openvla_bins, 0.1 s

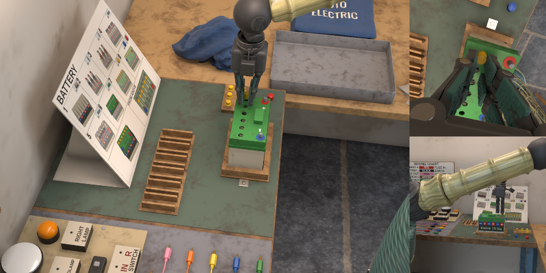R 103 -106 1502, -1 71 70, 99 11 -10, 12. Camera 1133, 2 -71 -70

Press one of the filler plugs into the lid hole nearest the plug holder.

128 130 130 128 128 128 0
